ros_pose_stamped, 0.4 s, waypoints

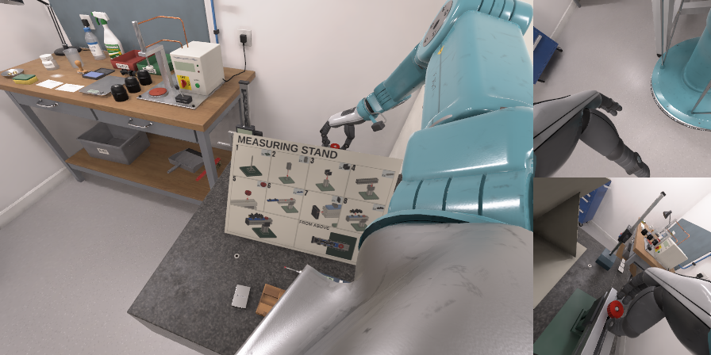R 339 -671 1007, 0 -1 -100, 98 19 0, 39, tips 15 19 124, 21 74 125, 4 74 125. L 9 325 582, -47 0 -88, -88 0 47, 96, tips 15 12 123, 21 -106 124, 4 -106 125. Base. Head -48 45. Camera 90 -61 1477, 47 -53 -71, -74 -67 0
right_pose: {position: {x: 0.3390, y: -0.6708, z: 1.0071}, orientation: {x: 0.636, y: 0.772, z: -0.003, w: 0.004}}
right_gripper: {position: 0.0392}
right_thumb: {thumb_x: 0.0150, thumb_y: 0.0195, thumb_z: 0.1245}
right_index: {index_x: 0.0209, index_y: 0.0737, index_z: 0.1253}
right_middle: {middle_x: 0.0045, middle_y: 0.0736, middle_z: 0.1250}
left_pose: {position: {x: 0.0091, y: 0.3251, z: 0.5821}, orientation: {x: 0.686, y: -0.686, z: -0.173, w: 0.171}}
left_gripper: {position: 0.0960}
left_thumb: {thumb_x: 0.0152, thumb_y: 0.0120, thumb_z: 0.1231}
left_index: {index_x: 0.0212, index_y: -0.1057, index_z: 0.1242}
left_middle: {middle_x: 0.0041, middle_y: -0.1062, middle_z: 0.1253}
base: {forward: 0.0000, left: 0.0000, turn_left: 0.000}
head: {pan: -0.839, tilt: 0.785}

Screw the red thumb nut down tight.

right_pose: {position: {x: 0.3383, y: -0.6695, z: 1.0077}, orientation: {x: 0.603, y: 0.797, z: -0.002, w: 0.001}}
right_gripper: {position: 0.0243}
right_thumb: {thumb_x: 0.0151, thumb_y: 0.0271, thumb_z: 0.1245}
right_index: {index_x: 0.0209, index_y: 0.0667, index_z: 0.1253}
right_middle: {middle_x: 0.0045, middle_y: 0.0680, middle_z: 0.1250}
left_pose: {position: {x: 0.0092, y: 0.3252, z: 0.5820}, orientation: {x: 0.686, y: -0.686, z: -0.173, w: 0.171}}
head: {pan: -0.841, tilt: 0.787}
